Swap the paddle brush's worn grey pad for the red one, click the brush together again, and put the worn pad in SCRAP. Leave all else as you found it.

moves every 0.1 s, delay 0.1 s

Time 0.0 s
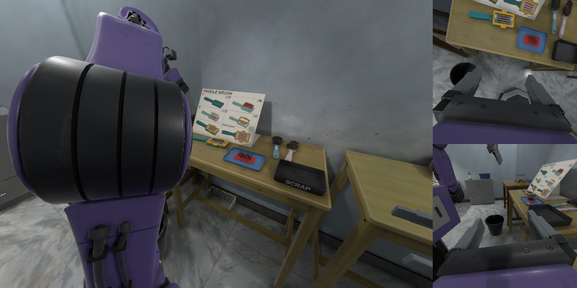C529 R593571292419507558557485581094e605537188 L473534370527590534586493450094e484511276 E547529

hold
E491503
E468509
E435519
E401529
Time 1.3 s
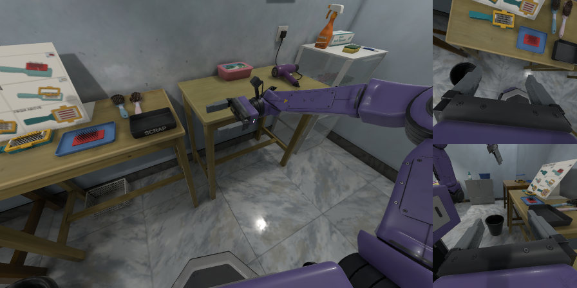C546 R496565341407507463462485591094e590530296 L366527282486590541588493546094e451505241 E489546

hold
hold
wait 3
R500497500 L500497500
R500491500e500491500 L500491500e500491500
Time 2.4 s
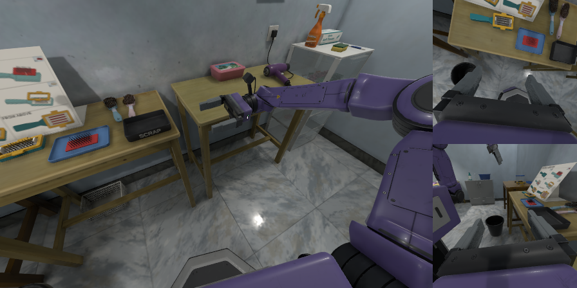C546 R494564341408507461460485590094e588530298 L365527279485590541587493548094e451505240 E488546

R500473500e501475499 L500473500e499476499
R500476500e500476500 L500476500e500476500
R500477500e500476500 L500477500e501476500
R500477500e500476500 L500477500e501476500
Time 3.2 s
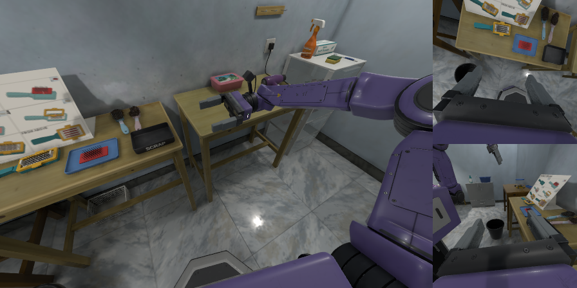C546 R494563341408507461460485590094e588530298 L365525279485590541587493549094e450505239 E488546

R500480500e500477501 L500480500e502477501
R500486499e500481502 L500485500e503480502
hold
R500498500
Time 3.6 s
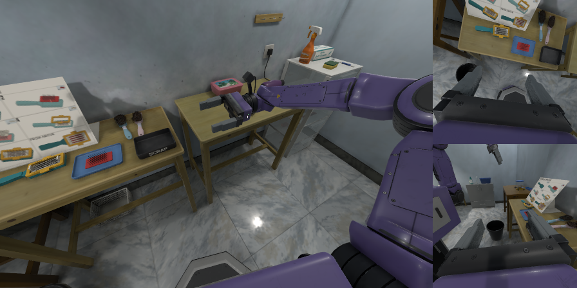C546 R494565341408507461460484590094e588530299 L365527279485590541587493548094e451504240 E488546

L500500500
hold
hold
hold
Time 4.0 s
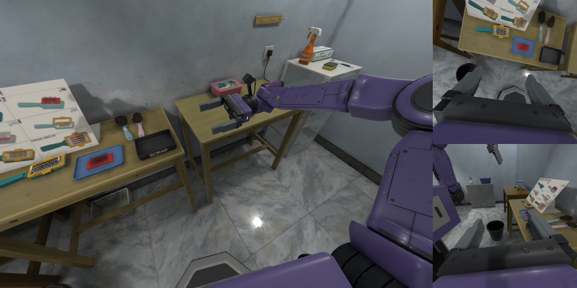C546 R494565341408507461460485590094e588530299 L365527279485590541587493548094e451505240 E488546

B500500501
B500500508
B500500519
L499500499 B500500532
B500500543
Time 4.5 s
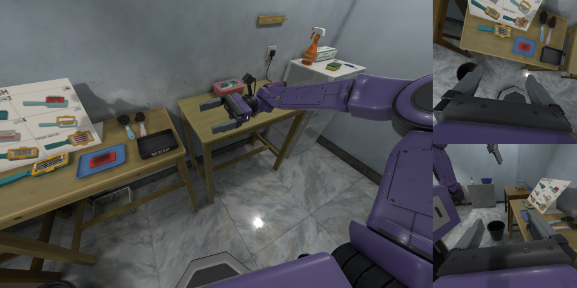C546 R494565341408507461460485590094e588530298 L365527279485590541587493549094e451505240 E488546

R498500500 B500500553
L499500499 B500500562
B500500569
R499499499 L499500498 B500500574
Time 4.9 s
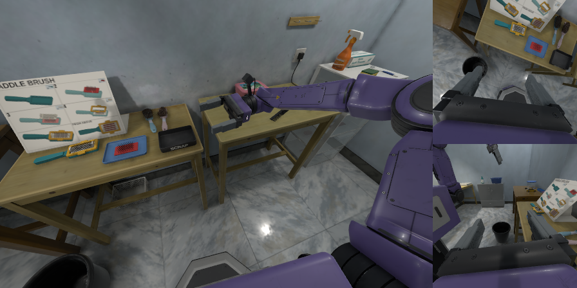C546 R493565341408507461460485590094e586530301 L365527278485590541587493549094e450505238 E488546

B500500577
B500500578
B500500577
B500500575
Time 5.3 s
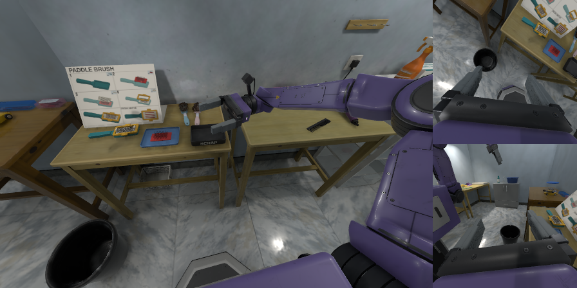C546 R493565341408507461460485590094e588530299 L364527278485590541587493548094e451505240 E488546

B500500571
B500500564
L501499500 B500500556
R501500500 B500500547
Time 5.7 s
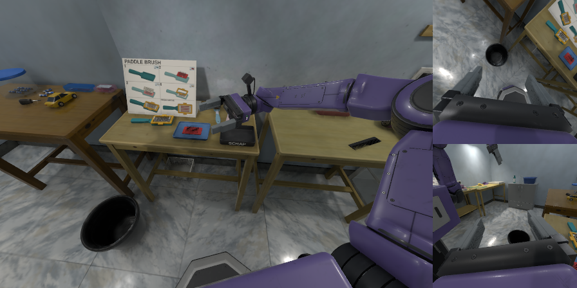C546 R493565341408507461460485590094e587530300 L364527278485590541587492548094e450505239 E488546

L501499501 B500500537
L501500501 B500500525
R502500500 L501500501 B500500512
L502500502 B504500502
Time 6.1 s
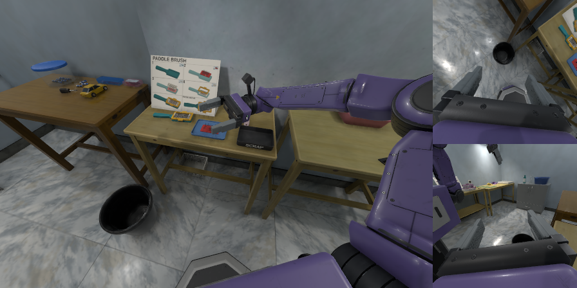C546 R493565341408507461460485590094e588530299 L365527278485590541587492548094e451505240 E488546

B515500498
B530500496
R499502505 L498502505 B544500494
B553500493
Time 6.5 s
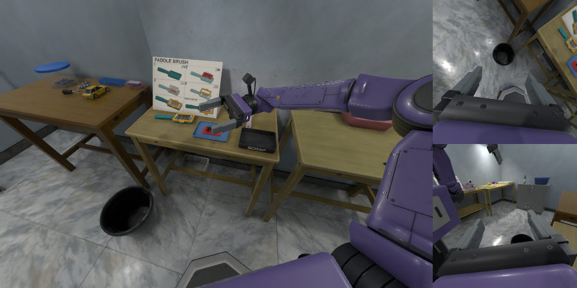C546 R494564341408507461460484590094e588530302 L365527279485590541587492548094e450505244 E488546

B558500493
B559500493
B555500493
B546500494
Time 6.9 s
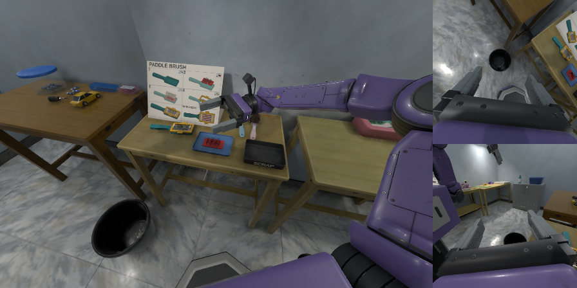C546 R494565341408507461460485590094e588530298 L365527279485590541587493548094e451505240 E488546

B534500495
B520500497
hold
hold
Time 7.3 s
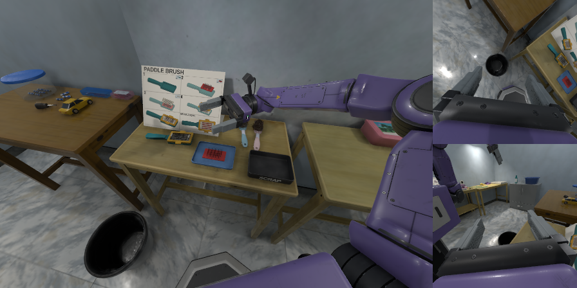C546 R494565341408507461460485590094e589530297 L365527279485590540587493549094e451505239 E488546

hold
hold
hold
hold
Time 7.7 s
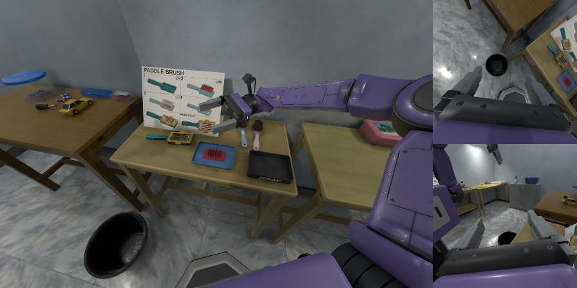C546 R494565341408507461460485590094e588530299 L365527279485590541587493549094e451505240 E488546

hold
hold
L500502502499501500500
L502508509496504499500
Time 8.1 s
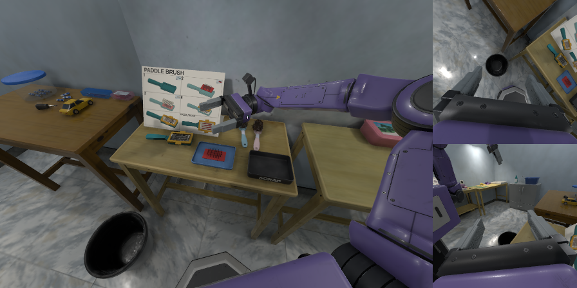C546 R494565341408507461460485590094e588530299 L365527279485590541587493548094e451505240 E488546

L504517518492509498500e492500503
L507526527488514498500e487500504
L511533536485519498500e483500506
L516538542483524497500e480501509
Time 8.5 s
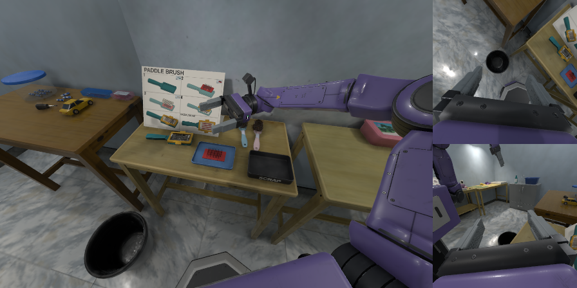C546 R494565341408507461460485590094e588530299 L367534286491594532593496538094e447505242 E488546

L522541546483528497500e477502510
L527541548483532498500e476503510
L532537548486534499500e476504510
L535531546489534499500e476504509
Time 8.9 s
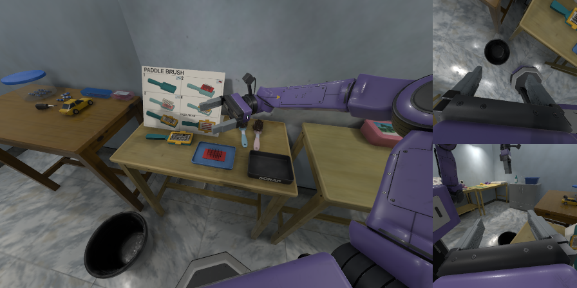C546 R494565341408507461460485590094e588530298 L374547301501599513600498508094e440506245 E488546

L536525542492532499500e477505508
L535519537495530500500e479505507
L532513532497526500500e482505506
L528507526499522500500e485504504
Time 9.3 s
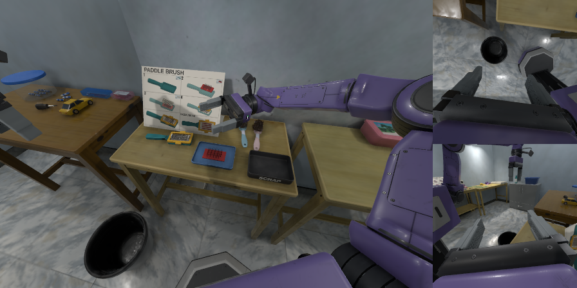C546 R494565341408507461460485590094e588530298 L387558317504600499594496466094e432507248 E488546

L521503519500516499500e488503503
L514501511501510499500e493501501
L506500505e497500500
Le499500499
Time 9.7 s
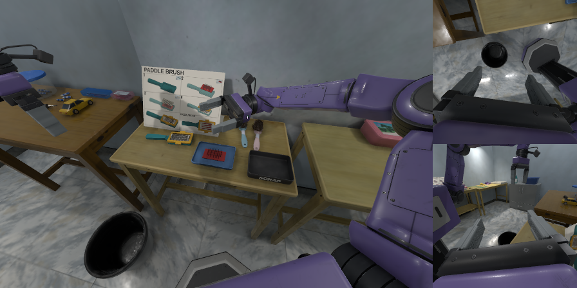C546 R494565341408507461460485590094e588530298 L395560325504600497583495445094e427509250 E488546

L500500500
L500500500500500500500
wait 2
R499500500
R496499503501502501500
R491499506503505502500
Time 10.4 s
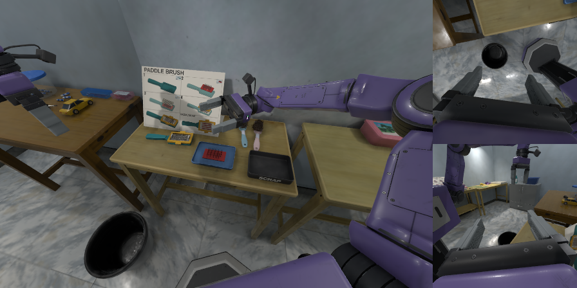C546 R494565341408507461460485590094e588530299 L396560325504600498583495445094e427509250 E488546

R486498510506508503500e499501501
R480498514508510503500e499502502
R477498519510513503500e498502503
R474499523512516503500e497501503
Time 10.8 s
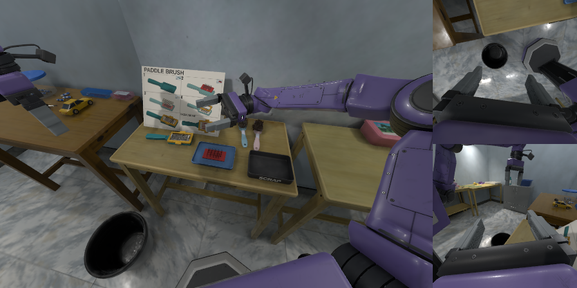C546 R489564345405506469468478592094e588530299 L396559325504600498583495445094e427509250 E488546

R473501526515519501500e497501502
R472504528517521499500e497502503
R474507529519522496500e497502503
R477510530520522493500e496501503
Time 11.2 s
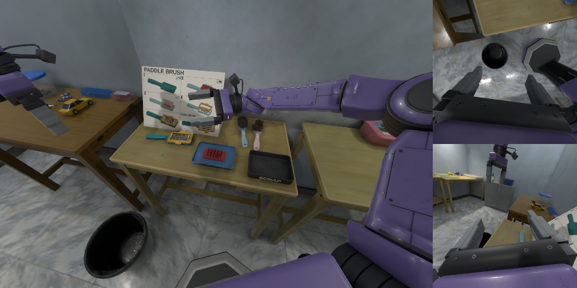C546 R479564354401507492489461591094e586531300 L396559325504600498583495445094e427509250 E488546

R481513530520522489500e496502503
R485516528520521486500e496502503
R491518524519520482500e496502503
R496521520518518479500e496502503
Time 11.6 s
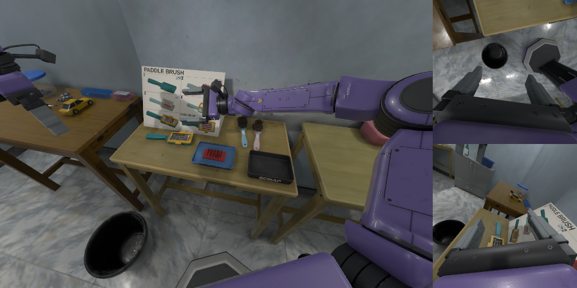C546 R471568365404517521507439579094e585532302 L396559325504600498583495445094e427509250 E488546

R501522516517516477500e497502504
R504522512515513476500e496502504
R507522507512511475500e496502503
R510520503510509476500e496501503
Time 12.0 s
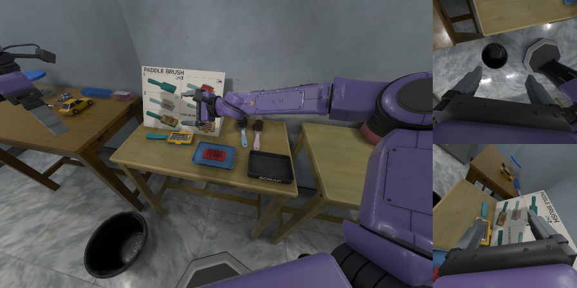C546 R470576371418535545502422563094e583533303 L396559325504600498583495445094e427509250 E488546

R511518499507506478500e497501502
R510515497505504480500e497501502
R509513497503503483500e497501502
R508510497503502486500e497501501
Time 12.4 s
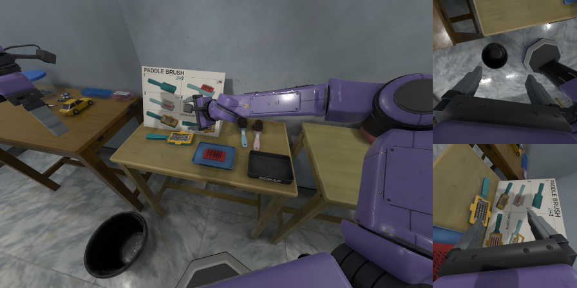C546 R474583372435550556484418555094e582534304 L396560325504600498583495445094e427509250 E488546

R506506497502501491500e498500501
R504504498501501495500e499500500
Re499500500
hold
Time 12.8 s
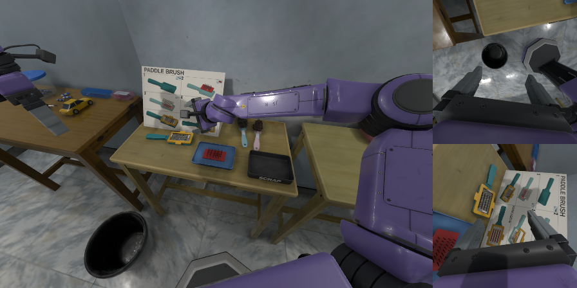C546 R477586371443557559473419553094e582534304 L396560325504600498583495445094e427509250 E488546

hold
hold
R498502501497501500500 L505505506502501499500e504500503
R497505502493502501500 L510511514504502497500e508501508
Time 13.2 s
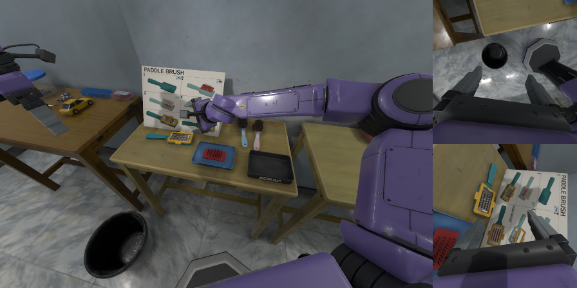C546 R477586371444558559473419553094e581534304 L396559325504600498583495445094e427509250 E488546

R494510504488503503500 L518519526507503495500
R493513506485505505500 L524526536510504493500
R491516507482506505500 L529530542512505491500
R490516506481506505497 L530533545513506490500
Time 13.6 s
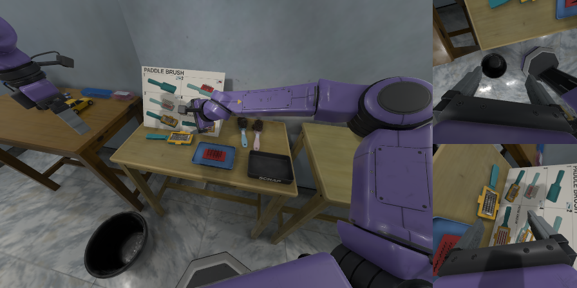C546 R474590372444564553479428566094e579536307 L403567335511599507580495441094e429510253 E488546

R490516506480506505500 L531533545514506490500
R490516506480506506500 L532533546514505490500
R490516506480506506500 L532532546515506489500
R490516506480506506497 L532533545515506489491
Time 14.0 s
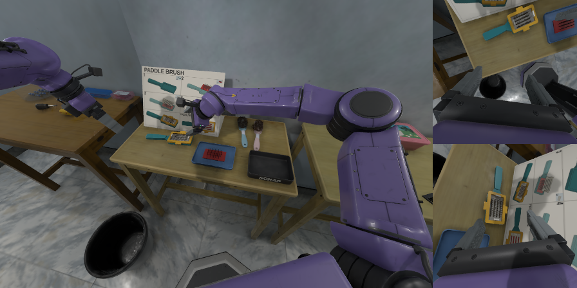C546 R470597375443573537491449586091e573545313 L416581354527594523574495433094e426516262 E488546

R490515507480506506500 L530533544515506489500
R489515507480506506500 L530533542514505490460
R489515507480506506500 L529535541511504492500
R489515506480506505500 L528537540509503493460
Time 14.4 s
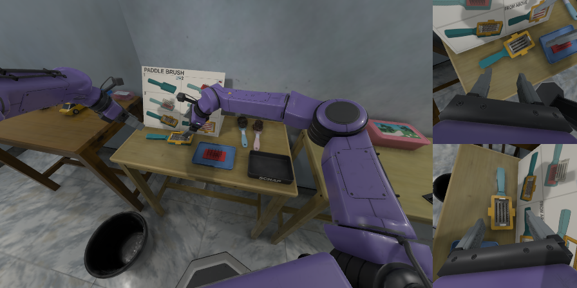C546 R467602377440576524500470595088e569551316 L425592368539585535569498428052e422522269 E488546

R490514506481505505500 L526538537508503494500
R491513505483505505500 L523537533508502495478
R493510504487504504500 L518529525506502496500
R495506503491503503500 L512520518505501497500
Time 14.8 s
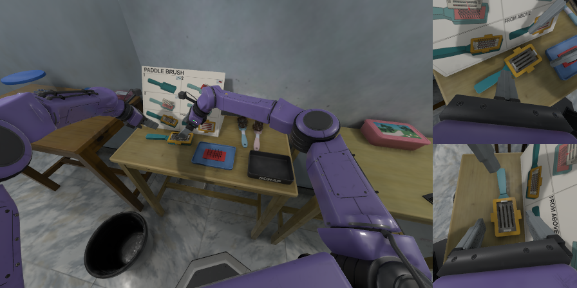C546 R463607379436576510508494599088e562559319 L435605381546579540567499426000e421534279 E488546

R497502501495502502500 L507510510
R499501500
hold
hold
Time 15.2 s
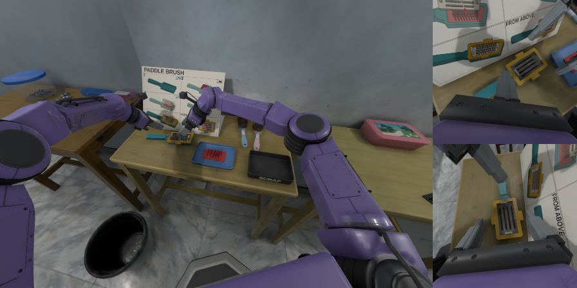C546 R462608380435576506510500599088e559562319 L437609385548577543566500425000e421540283 E488546

hold
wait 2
R500505500 L500507500
R499510500 L500514500500501500500
R499514501 L500523501
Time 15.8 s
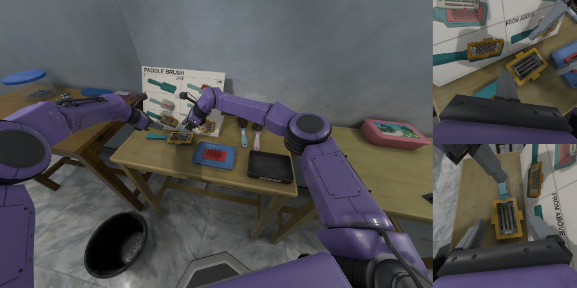C546 R462609380435576507510500599088e559562320 L437611385548577543566501425000e421540283 E488546

R498514501 L500526501
R499515500 L500525500
R499515500500501500500 L500520500
R500514500 L500516500
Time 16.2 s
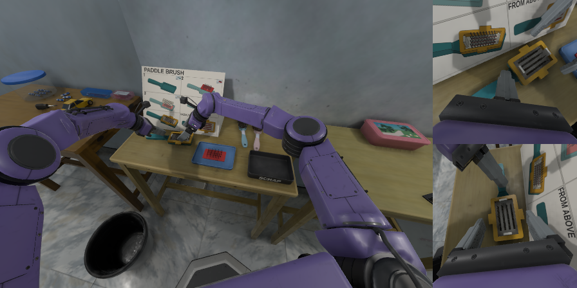C546 R461616380435576507510500599088e559565320 L437620385548577542565500424000e420545285 E488546

R500513500 L500514500
R500512501 L500515500
R499512502 L500516500498501500500
R499509503 L500517500
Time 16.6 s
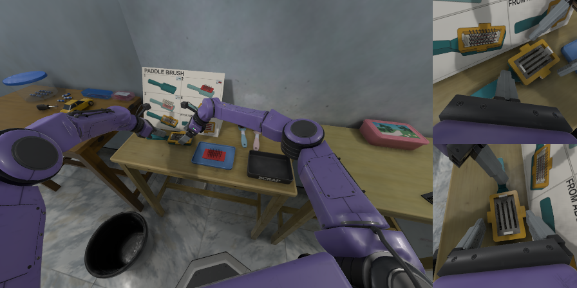C546 R461620381435575507511500599088e558568321 L437621386549576544566501425000e419546287 E488546

hold
L500518500
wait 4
R498504504
R498505505
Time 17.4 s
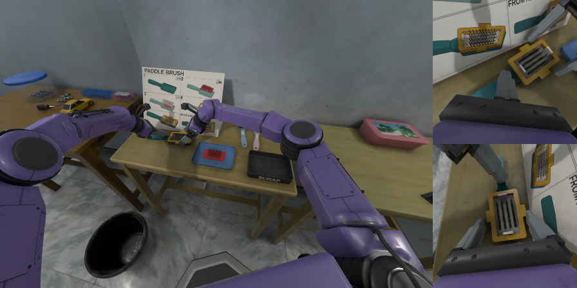C546 R461620381435575507511500599088e558568321 L436620386549575544565501424000e418547287 E488546

R498505505
hold
hold
hold
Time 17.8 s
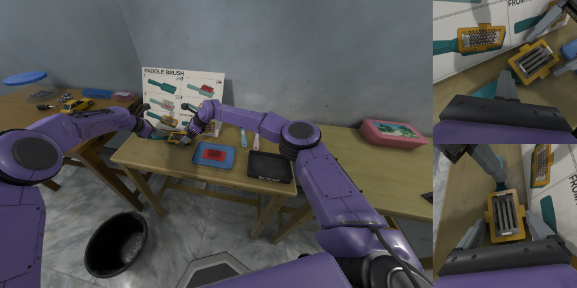C546 R461621382435575507511500599088e557569321 L436620386549575544565501424000e418546287 E488546

R499502503500500500460
R499502503500500500460
R498503503499500500460
R499502503499500499490
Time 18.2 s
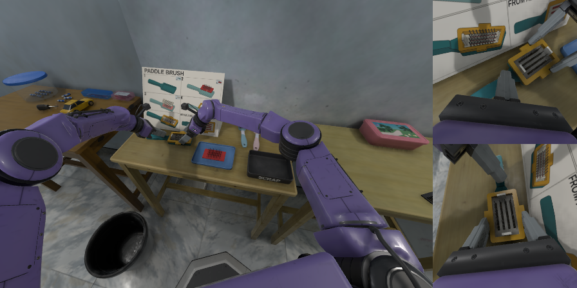C546 R461621382435575507511500599071e557569321 L436620386549575544565501424000e418546287 E488546

R498501503500500500490
R499498503500500500490
R499496503
R499495503
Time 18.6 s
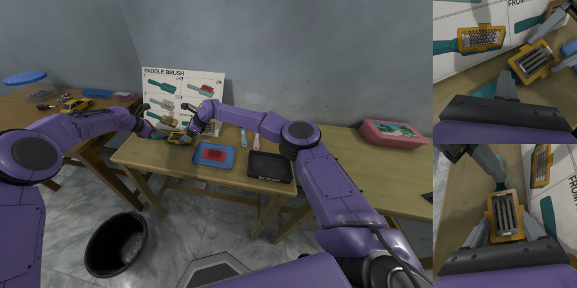C546 R461620382435575508511499599071e557569321 L436620386549575544565501424000e418546287 E488546

hold
R498501503
R499499503
R499495503
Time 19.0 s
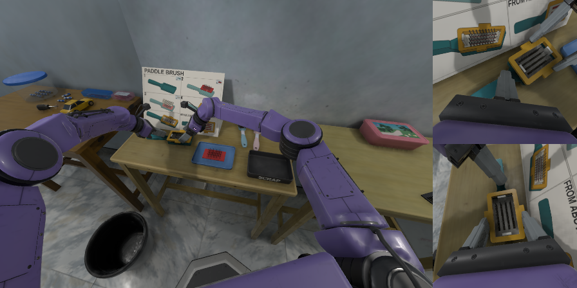C546 R461618382435575508511499599071e557568321 L436620386549575544565501424000e418547287 E488546

R499492502
R499490502
R499491503
hold
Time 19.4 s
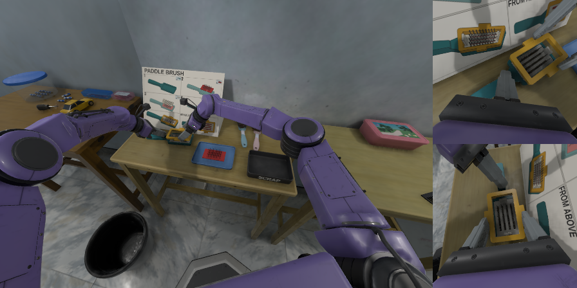C546 R461614382435575508511499599071e557566321 L436620386549575544565501424000e418547287 E488546

hold
hold
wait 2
R498503493
R498503482
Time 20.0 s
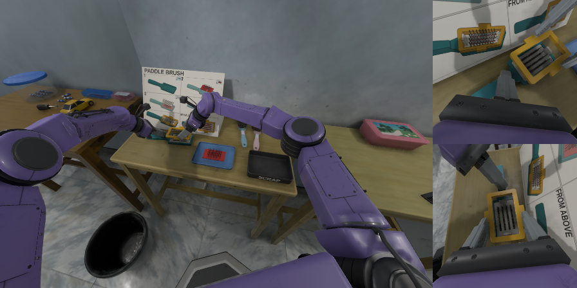C546 R461613382435575508511499599071e557565321 L436620386549575544565501424000e418547287 E488546

R497503468
R497503459499499499500e522482496
R496503453
R496505455
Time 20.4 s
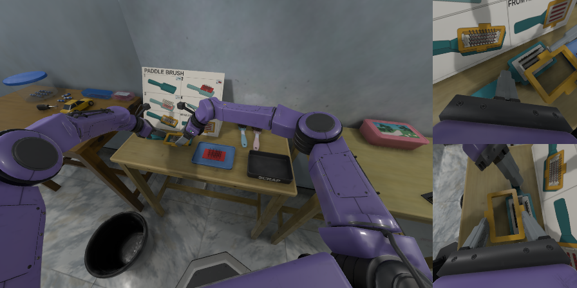C546 R460613366435576508511499599071e566559320 L436620386549575544565501424000e418547287 E488546

R497515470
R499524487
R499527499
R499523503
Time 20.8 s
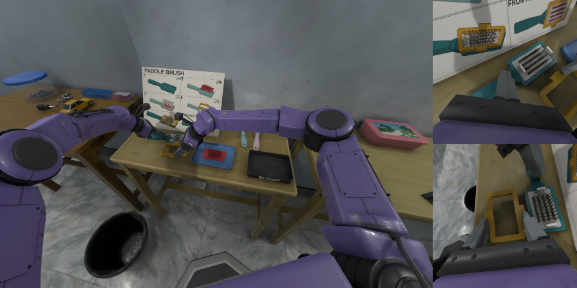C546 R460618358435576507510499599071e569558319 L436620386549575544565501424000e419546287 E488546

R499517503
R499512503500500500512
R499508502
hold
